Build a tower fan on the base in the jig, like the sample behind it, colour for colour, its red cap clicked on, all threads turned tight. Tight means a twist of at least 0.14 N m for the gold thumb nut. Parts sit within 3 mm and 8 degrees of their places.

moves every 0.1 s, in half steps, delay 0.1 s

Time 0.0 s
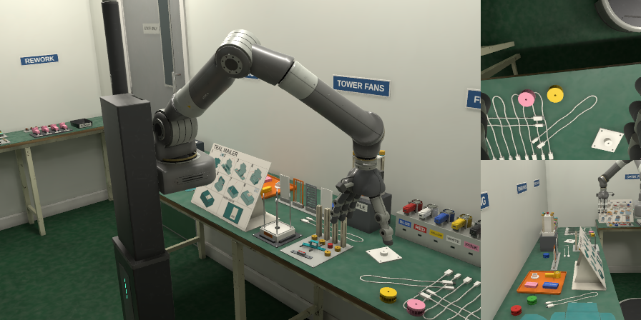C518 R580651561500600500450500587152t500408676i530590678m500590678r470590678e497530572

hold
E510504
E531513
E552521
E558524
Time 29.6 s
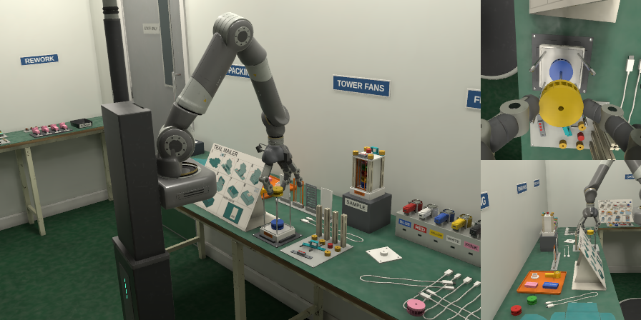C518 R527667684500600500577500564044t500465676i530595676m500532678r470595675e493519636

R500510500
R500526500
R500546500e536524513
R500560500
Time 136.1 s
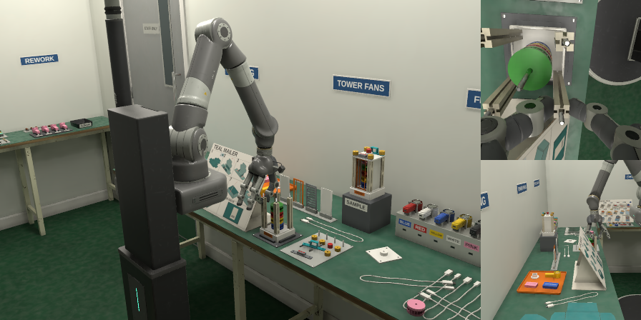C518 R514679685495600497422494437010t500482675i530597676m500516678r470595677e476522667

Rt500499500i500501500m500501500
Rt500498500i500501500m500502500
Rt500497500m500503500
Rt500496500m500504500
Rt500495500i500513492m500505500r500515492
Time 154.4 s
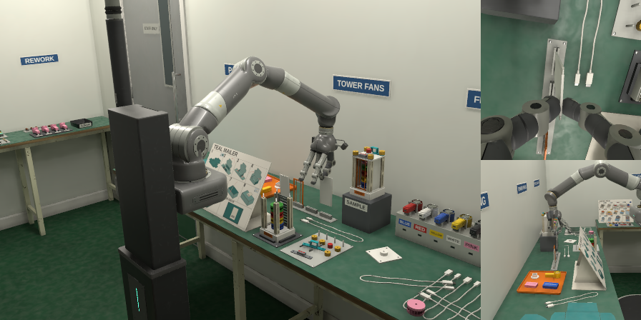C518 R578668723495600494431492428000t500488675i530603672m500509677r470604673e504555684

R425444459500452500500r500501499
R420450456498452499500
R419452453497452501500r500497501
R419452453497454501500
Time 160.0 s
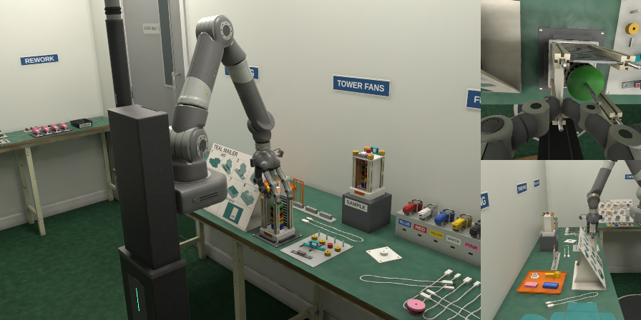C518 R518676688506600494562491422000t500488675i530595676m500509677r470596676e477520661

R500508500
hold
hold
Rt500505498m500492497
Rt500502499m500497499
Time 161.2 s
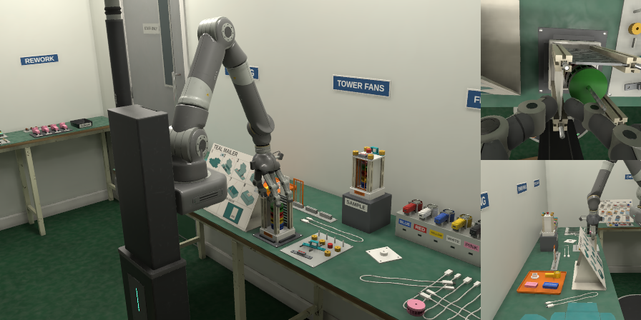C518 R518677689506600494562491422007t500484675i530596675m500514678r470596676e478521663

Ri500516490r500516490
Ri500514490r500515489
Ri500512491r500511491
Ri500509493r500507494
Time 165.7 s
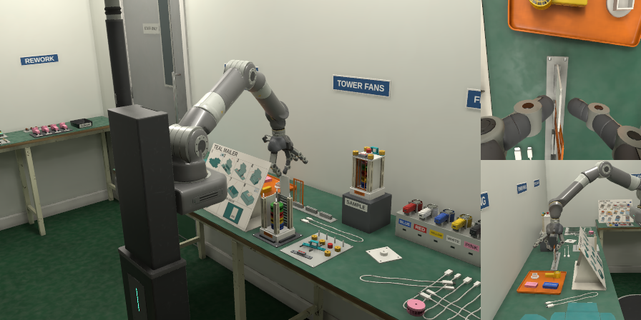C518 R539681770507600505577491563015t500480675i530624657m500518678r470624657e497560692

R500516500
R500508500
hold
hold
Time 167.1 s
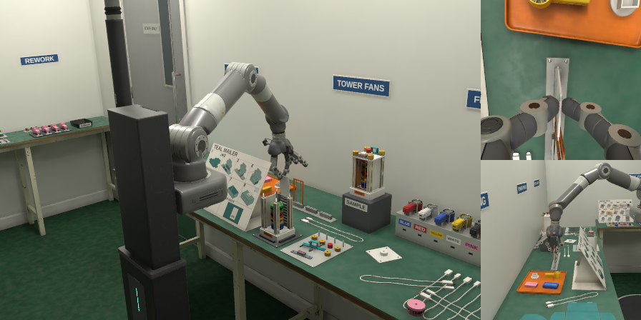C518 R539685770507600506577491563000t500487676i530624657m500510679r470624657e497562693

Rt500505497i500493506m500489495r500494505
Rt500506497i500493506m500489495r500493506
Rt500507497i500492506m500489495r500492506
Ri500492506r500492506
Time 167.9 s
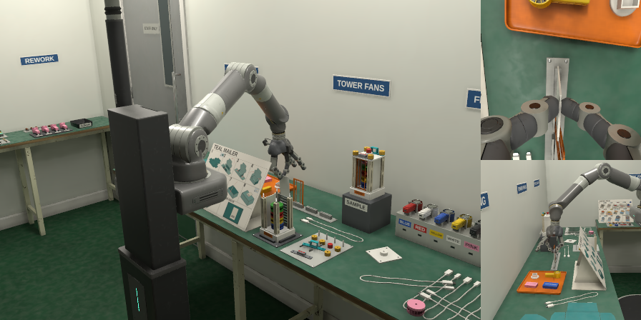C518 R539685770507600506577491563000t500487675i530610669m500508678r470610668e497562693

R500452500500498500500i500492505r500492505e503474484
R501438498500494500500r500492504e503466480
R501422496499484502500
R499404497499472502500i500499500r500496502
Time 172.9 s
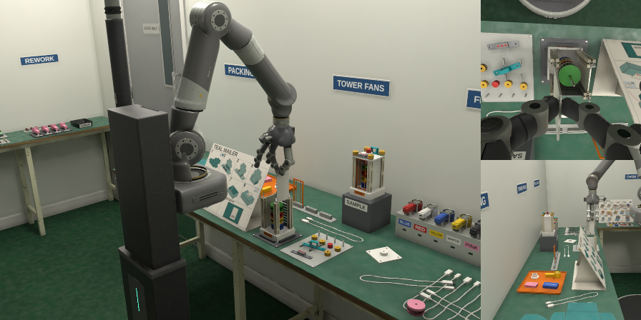C518 R530646675496600508438491578000t500487675i530594676m500508678r470595676e477508625

R500508500
R500504500
R500502500
hold
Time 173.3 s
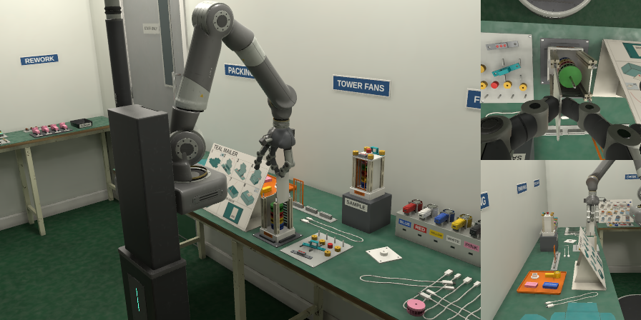C518 R530648675496600508438491578000t500487675i530594676m500508678r470595676e478509626

hold
R500510500
R498524499
R500542500
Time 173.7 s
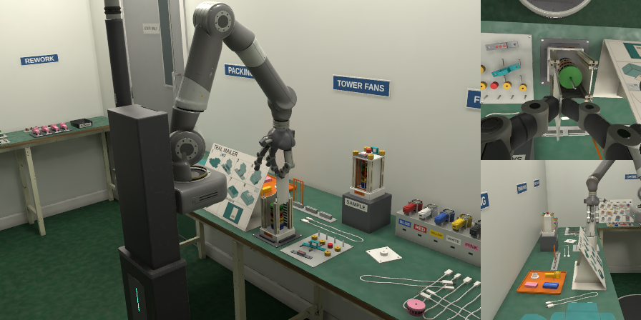C518 R530649675496600508438491578000t500487675i530594676m500508678r470595676e479509626

R500552500
R500556500
R500556500
R498558499
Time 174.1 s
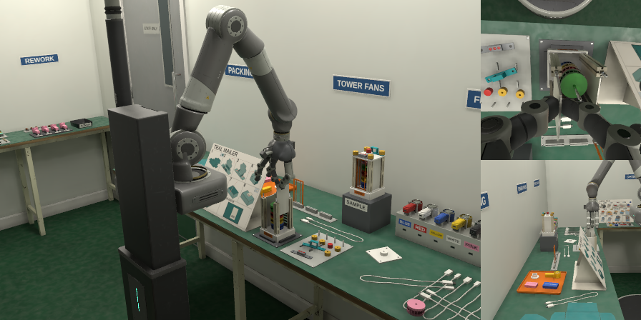C518 R530661675496600508438491578000t500487675i530594676m500508678r470595676e488513628

R500556500
R500552500
R500546500
R498534499t500507497m500490496
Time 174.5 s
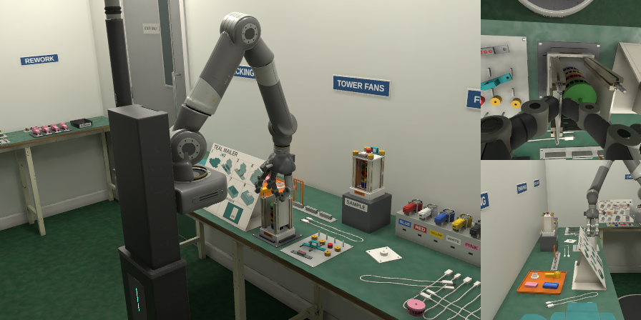C518 R530672675496600508438491578000t500487675i530594676m500508678r470595676e498518633

R500520500
R500508500
hold
hold
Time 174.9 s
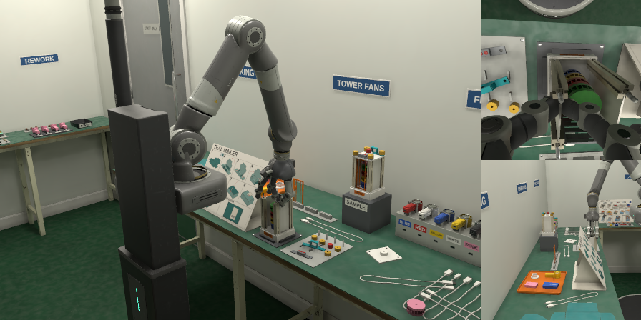C518 R530677675496600508438491578000t500487675i530594676m500508678r470595676e502521635

Rt500505498m500492497
Rt500502499m500497499
Rt500499500m500501500
Rt500498500m500502500
Rt500497500m500503500
Rt500496500m500504500
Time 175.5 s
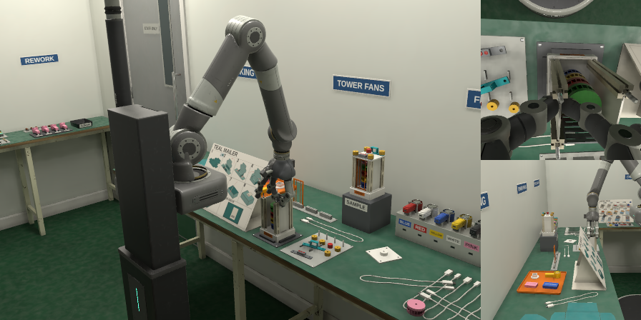C518 R530677675496600508438491578001t500485675i530594676m500510678r470595676e502521635

Rt500495500i500514493m500506500r500514493
Rt500498500i500517491r500517491
Rt500499500i500517490r500517490
Ri500516489r500516489
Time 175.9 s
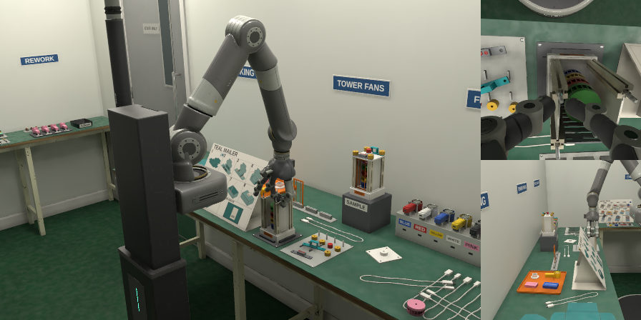C518 R530677675496600508438491578011t500482675i530607670m500516678r470608669e502521635

Ri500513490r500513490
Ri500510492r500509492
Ri500506495r500505496
hold
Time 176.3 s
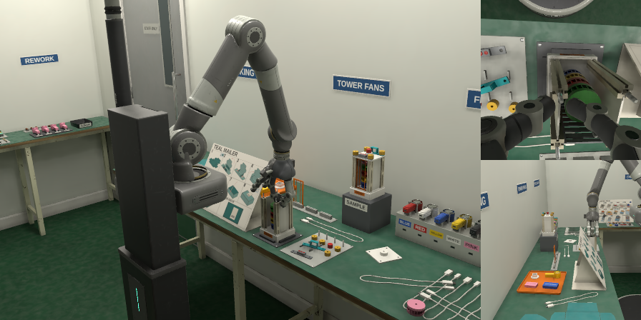C518 R530677675496600508438491578012t500482675i530622659m500516678r470622659e502521635

Rr500501499
R500498500t500498500m500502500
R500482500r500501499
R500462500r500503497
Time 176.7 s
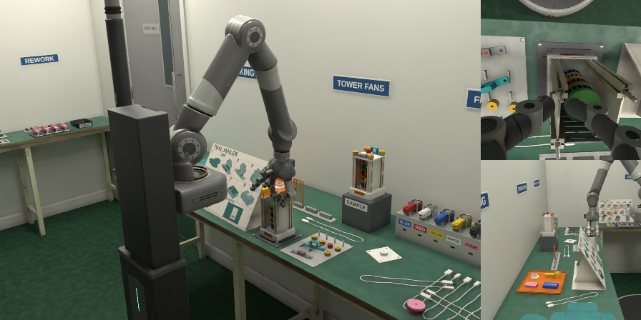C518 R530677675496600508438491578012t500481675i530625657m500517678r470622659e502521635

R498442499500502500500
R500428500500508500500r500504496
R501418503500520500500
R502418507499530502500
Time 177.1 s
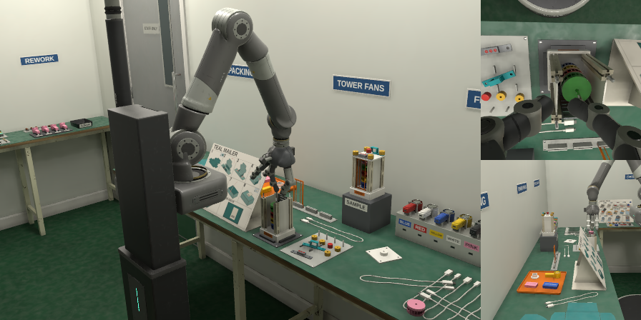C518 R530663675497600508442491581015t500480676i530625657m500518678r470621660e492515630

R507434523499536502500
R512456544499536502500
R520484566499536502500
R525504581499536502500
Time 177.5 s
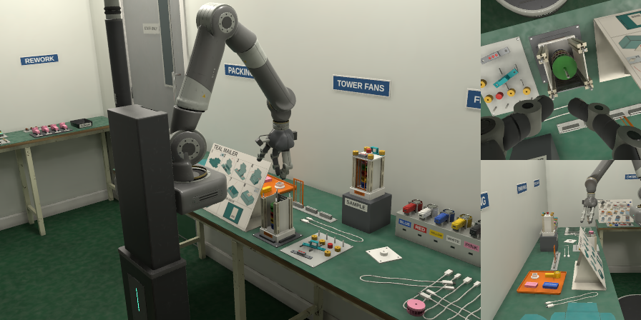C518 R532650682499600509465491593015t500480676i530625657m500518678r470621660e481510629

R526512589500534500500
R526512591500534500500
R526512591500536500500
R528512592501536498500
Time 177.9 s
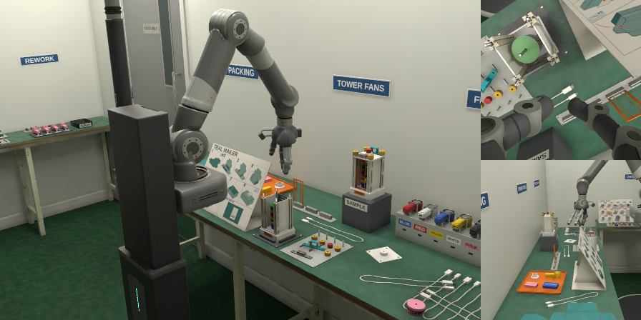C518 R537652699500600508488492599015t500480676i530625657m500518678r470621660e490515639

R526514591503536499500
R526514591503534499500
R526512589501534498500
R526512591501536498500
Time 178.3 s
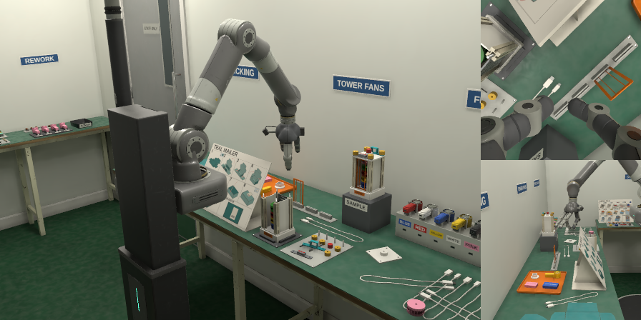C518 R543655719502600508516492598015t500480676i530625657m500518678r470621660e496523653

R526512591503536499500
R526514589503534499500
R527516588503534499500
R524520582503536499500
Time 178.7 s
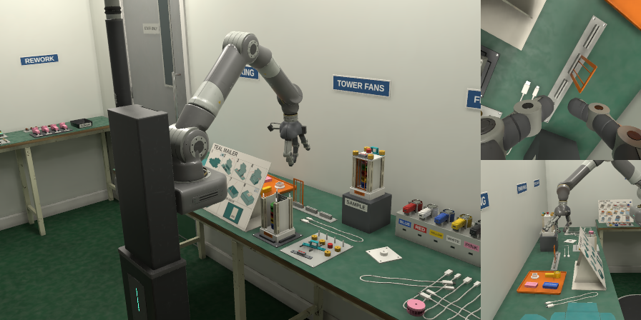C518 R549658742504600507546492589015t500480676i530625657m500518678r470621660e498534668

R520536566503536499500
R513552547503534499500
R509564524500530500500r500503497
R504566508500528500500
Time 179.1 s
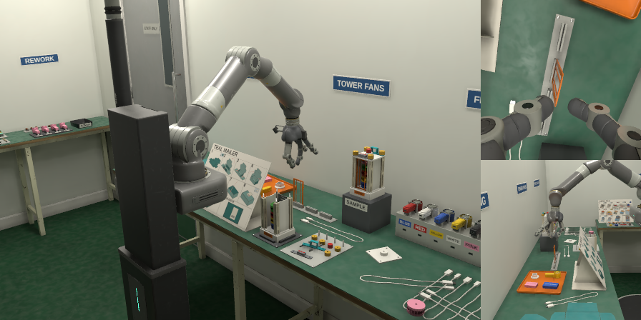C518 R553668755506600506568492573015t500480676i530625657m500518678r470622660e500547681

R500552500503520499500
R501532498503512499500
R501514498r500503497
hold
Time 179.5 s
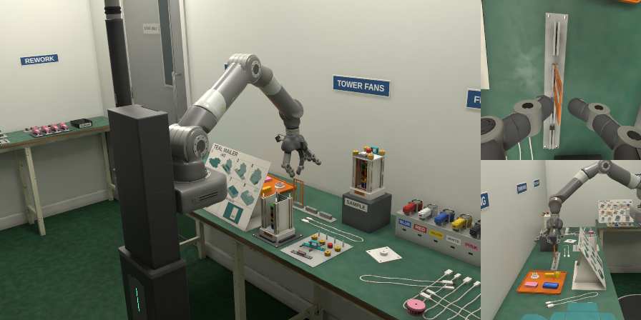C518 R553677756506600505577492563015t500480676i530625657m500518678r470621661e500554686

hold
Rr500503497
hold
R503508499r500503497
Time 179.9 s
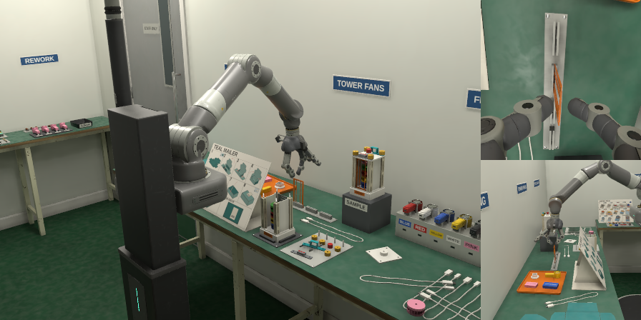C518 R553678756507600505577492563015t500480676i530625657m500518678r470619662e500554686

R504518499r500503497
R503526499r500503497
R501530498r500503497
R500524500r500504496
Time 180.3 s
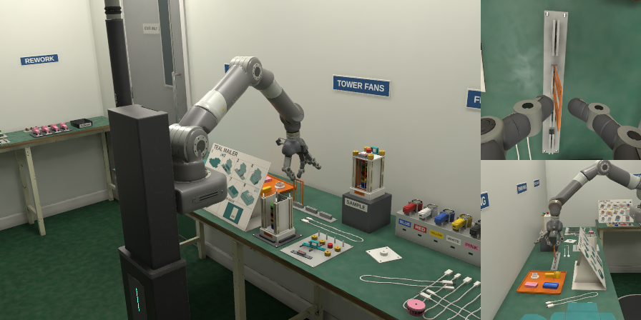C518 R554682755506600505577492563015t500480676i530625657m500518678r470616664e501556686

R500516500
Rr500506495
hold
hold
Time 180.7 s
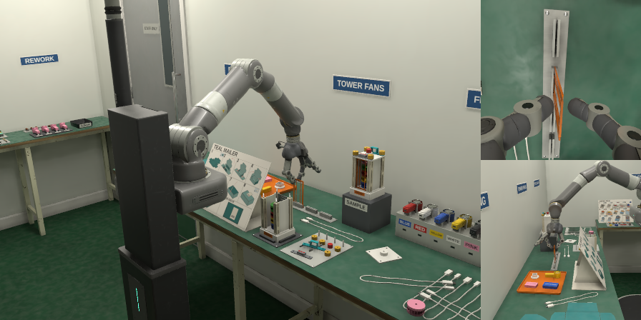C518 R554685755507600505577492563015t500480676i530625657m500518678r470616664e502558687

R500500500r500505496
Rt500503500m500495500r500507494
Rt500504500
Rt500504500m500495500
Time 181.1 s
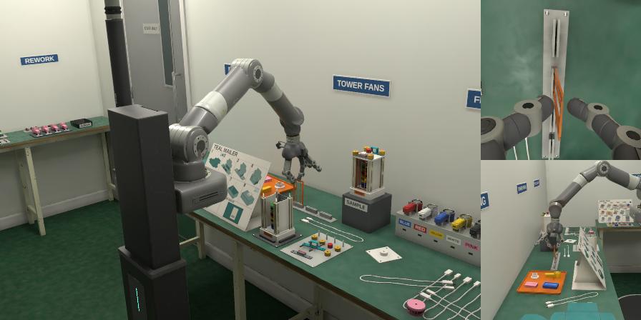C518 R554685755507600505577492563014t500480676i530625657m500517678r470621661e502558687

Rt500504501m500494500
Rt500504501m500495500
Rt500505500m500494500
Rt500506500
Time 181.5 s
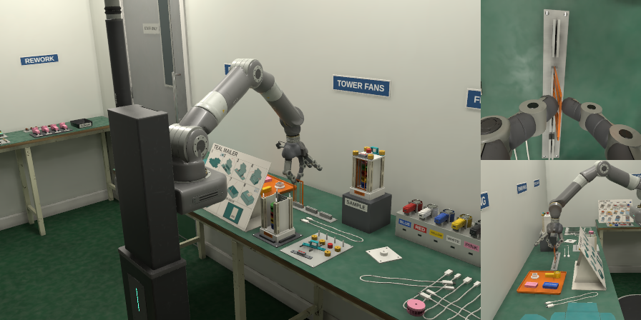C518 R554685755507600505577492563003t500485676i530625657m500511678r470624657e502558687

Rt500502499m500497499
Rt500504498i500497503m500493496r500498501
Rt500506497i500493506m500488494r500494505
Rt500507496i500493506m500488494r500493506
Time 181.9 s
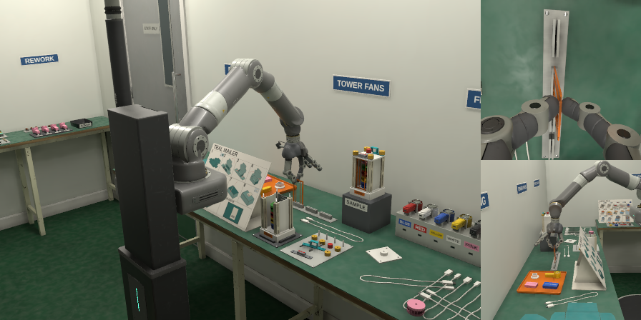C518 R554685755507600505577492563000t500487676i530624657m500509679r470624658e502558687

R500498500t500508497i500492506m500488495r500492506
R500482500i500492506r500492506
R501462498i500492506r500492506
R499444497i500492505r500492505
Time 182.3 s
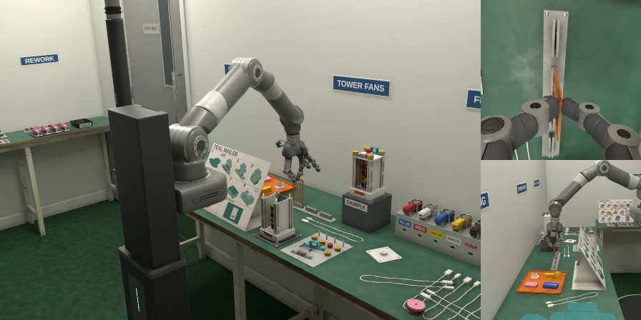C518 R554682756507600505577492563000t500488676i530614666m500508678r470613666e502557687

R498432495i500492505r500492505
R490418480i500492505r500492505
R482410460i500492505r500492504
R472414440
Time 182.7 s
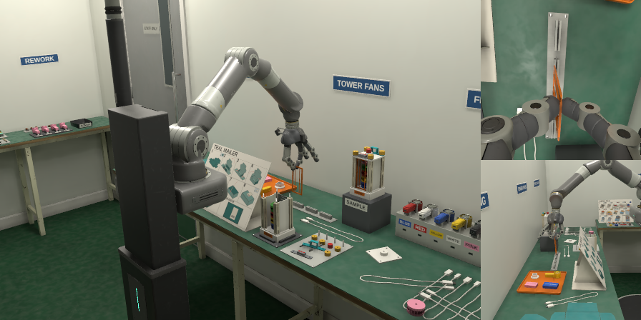C518 R552666752507600506577491563000t500488676i530604672m500508678r470604672e498547682

R464428426
R460442419i500499500r500495502
R458452414
R455458408i500499500
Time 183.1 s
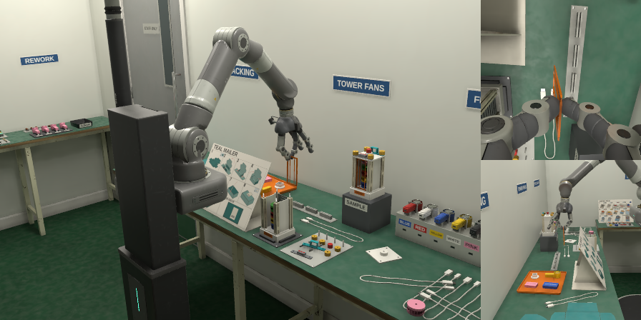C518 R544651736507600506577491563000t500488676i530599675m500508678r470597675e490529669

R454460406i500497501
R453462408
R453464408i500496501
R454464406
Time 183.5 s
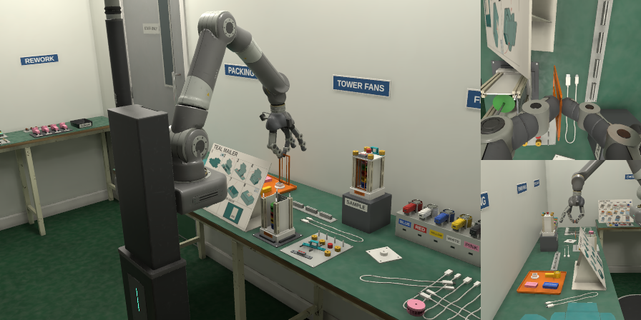C518 R536643718507600506577490563000t500488676i530597675m500508678r470595676e480516652

R456464407
R454468406
R454474406
R457490411
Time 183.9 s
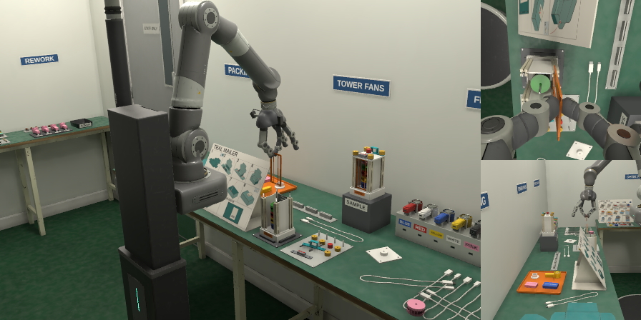C518 R524635695507600506577491563000t500488676i530594676m500508678r470595676e467508635

R463508424
R476520452
R490524480
R498516495
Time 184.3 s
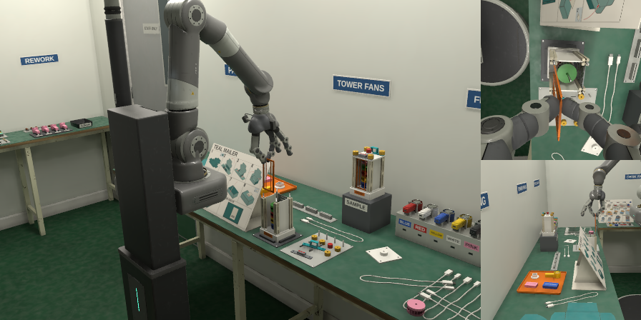C518 R517637681507600506577491563000t500488676i530594676m500508678r470595676e458505623

hold
R500500500
hold
hold
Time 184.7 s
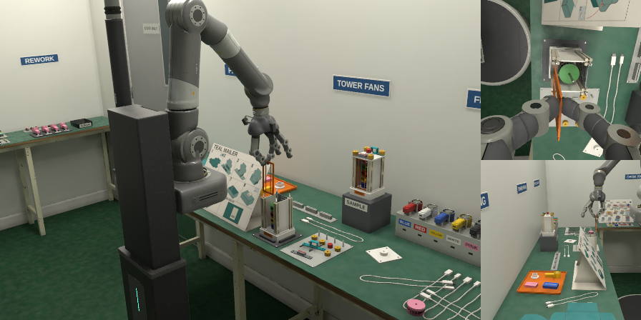C518 R517638681507600505577492563000t500488676i530594676m500508678r470595676e459505624

hold
R500504500499500496500
R502510501498500493500
R502520501
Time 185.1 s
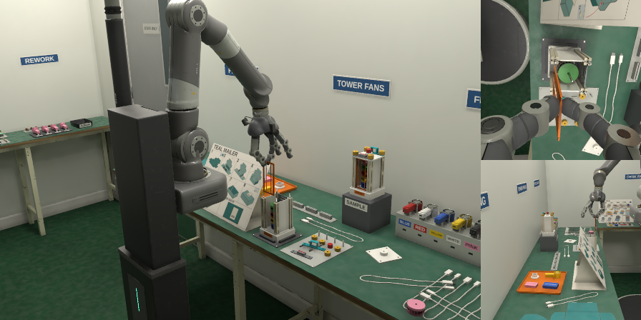C518 R517638681508600505577491563000t500488676i530594676m500508678r470595676e459505624

R502528501
R500524500
R500516500
hold
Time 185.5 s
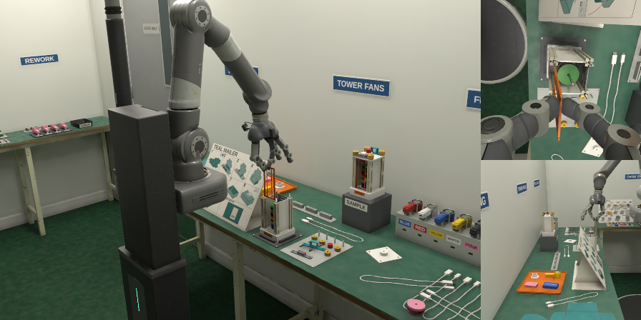C518 R518644681509599504577490563000t500488676i530594676m500508678r470595676e462506627

hold
hold
hold
hold
R499502497
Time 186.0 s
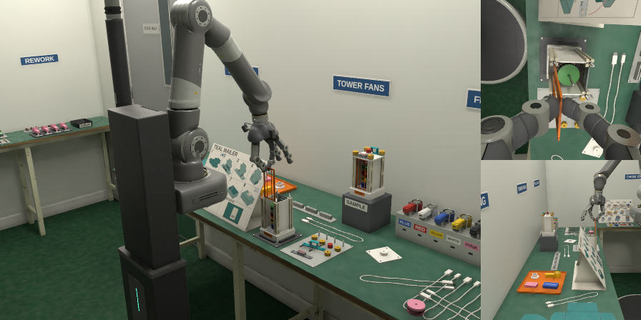C518 R518644681510599504577490563000t500488676i530594676m500508678r470595676e462506628

hold
R500502500
R500504500
R500508500
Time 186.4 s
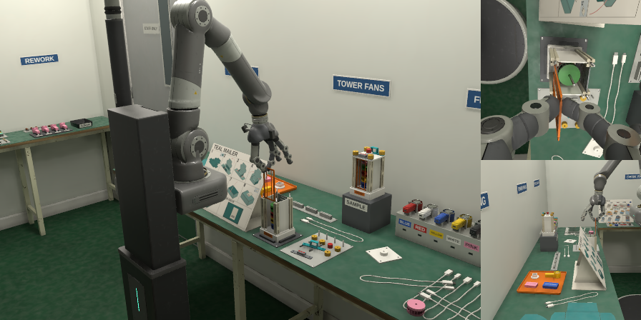C518 R518645681510599504577490563000t500488676i530594676m500508678r470595676e462506628

R500508500
R500510500
R500512500
R500512500
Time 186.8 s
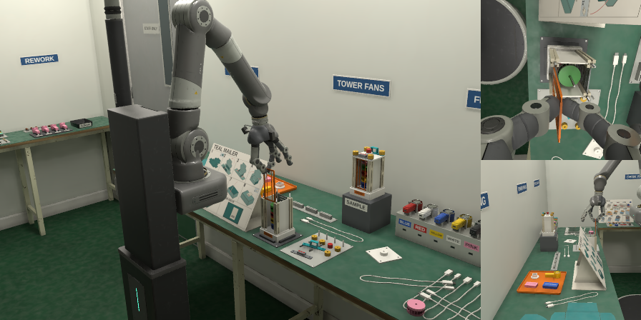C518 R517646681510599504577490563000t500488676i530594676m500508678r470595676e463506629

R501510498
hold
hold
R501494498
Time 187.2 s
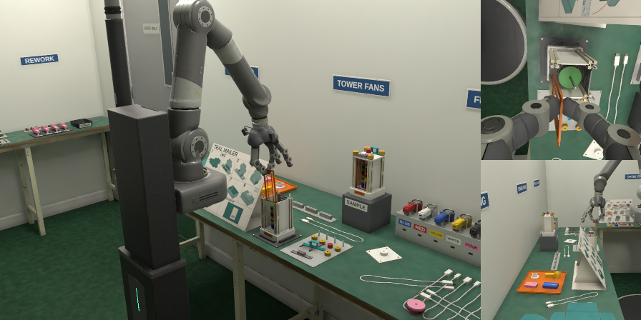C518 R517648681510599504577490563000t500488676i530594676m500508678r470595676e464506630

R501486498
R502480501
R500478500
R500478500
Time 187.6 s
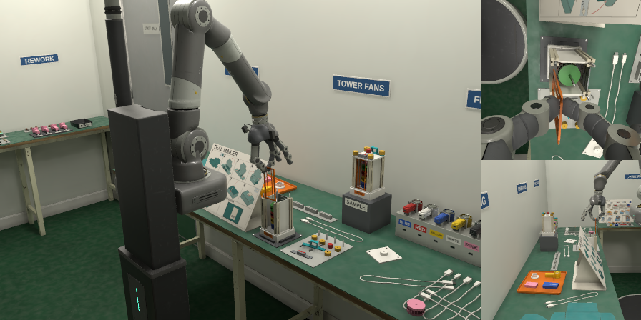C518 R518644681510599504577490563000t500488676i530594676m500508678r470595676e462506628

R500478500
R500480500
R500484500
R500490500
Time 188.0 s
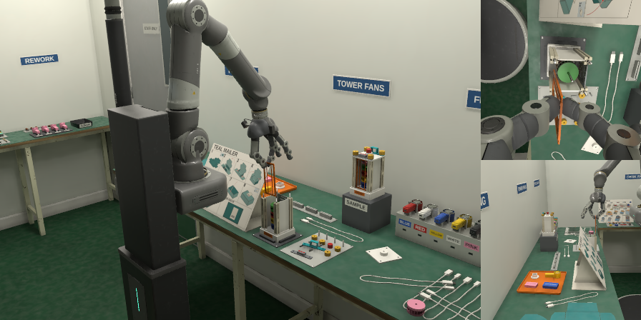C518 R518640681510599504577490563000t500488676i530594676m500508678r470595676e460505625

hold
hold
hold
R500502500504500501500
R502506501508500503500
